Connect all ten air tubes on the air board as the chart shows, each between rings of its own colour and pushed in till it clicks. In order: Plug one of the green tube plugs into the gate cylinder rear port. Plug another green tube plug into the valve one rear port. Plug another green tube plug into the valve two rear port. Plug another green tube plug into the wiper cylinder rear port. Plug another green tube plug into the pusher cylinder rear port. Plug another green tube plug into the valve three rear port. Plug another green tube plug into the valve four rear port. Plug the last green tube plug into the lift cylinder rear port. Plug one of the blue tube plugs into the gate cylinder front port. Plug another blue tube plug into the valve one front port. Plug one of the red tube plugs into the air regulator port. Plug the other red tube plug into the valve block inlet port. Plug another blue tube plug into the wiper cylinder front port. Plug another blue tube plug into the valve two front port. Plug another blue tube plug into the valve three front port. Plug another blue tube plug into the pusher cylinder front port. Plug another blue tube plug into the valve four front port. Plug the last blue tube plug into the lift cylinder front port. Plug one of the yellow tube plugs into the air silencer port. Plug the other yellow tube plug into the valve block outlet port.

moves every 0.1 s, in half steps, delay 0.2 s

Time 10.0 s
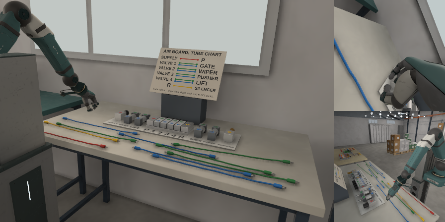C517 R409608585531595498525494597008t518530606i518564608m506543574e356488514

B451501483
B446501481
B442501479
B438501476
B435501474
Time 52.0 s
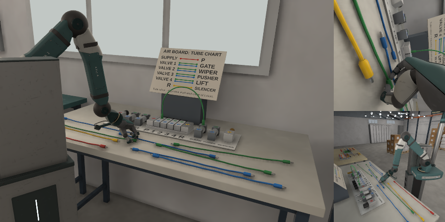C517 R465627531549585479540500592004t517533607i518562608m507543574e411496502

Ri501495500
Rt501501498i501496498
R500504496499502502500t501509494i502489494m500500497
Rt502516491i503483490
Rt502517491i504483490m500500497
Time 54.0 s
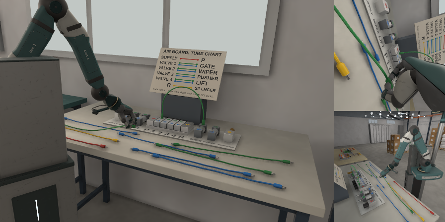C517 R462605530548585479540500592002t518535606i518559608m507545562e393481491

R469416481t500509495i502490494m500500501
R465416477t501511494i503488493
R465426477t501513493i503486492
R470444480t501515492i502485491
R483472490t502516490i502483489
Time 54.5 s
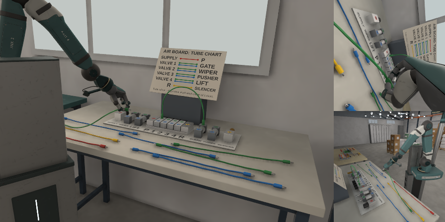C517 R454583525549585479540500592002t518535606i520559608m507545563e368473476

Rt503517490
Rt502513493i501487492m500500499
R503500499t502508496i502490495
Rt501507496i501492495
hold
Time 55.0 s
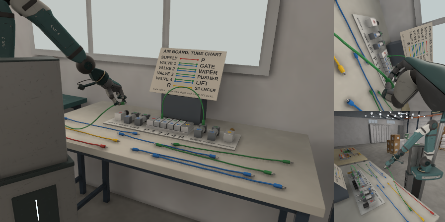C517 R452580523548585479540500592001t517536606i520558608m507545562e363472473

B498500500
B489500500
B474500500
B460500499
B450500499
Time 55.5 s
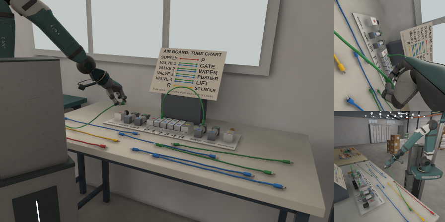C517 R454580520548585479540500592002t517535605i519558608m507545562e367472469

B444500499
B443500499
B446500500
B453500500
B463500500
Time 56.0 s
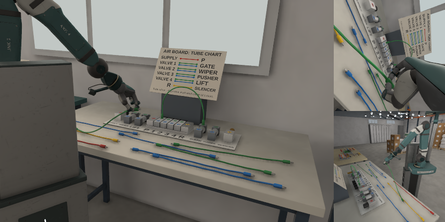C517 R475580494548585479540500592001t517535605i519558608m507545562e385472446

B477500500
hold
hold
hold
hold
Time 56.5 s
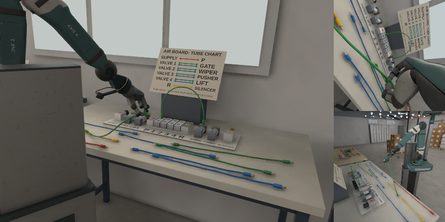C517 R479580488548585479540500592001t517535605i519558608m507545562e391472438

hold
hold
R495508516511508504500
R491516530525518508500
R487522546537524513500t502509497i501491495m500500501
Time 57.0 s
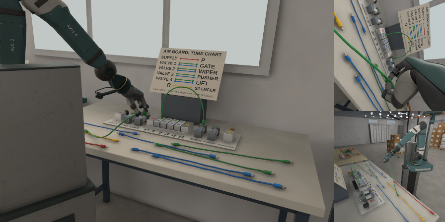C517 R479580489547586481542497591001t517535605i519558608m507545562e392472438

R485524556544528517500t503510496i502489494
R490524564549530520500t503512494i502488492
R498522569550530521500t502514493i502486491
R507520574550528521500t502516492i502484490
R510518576548526522500t502517490i503483489
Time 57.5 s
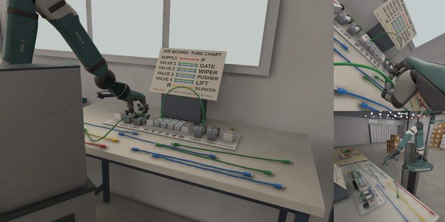C517 R477587507528595511569471567001t518535606i519558608m507545563e402474446

R514518581548526524500
R516516582550526525500t503517490
R519514584550524525500
R522514583549522527500
R524514584548522529500
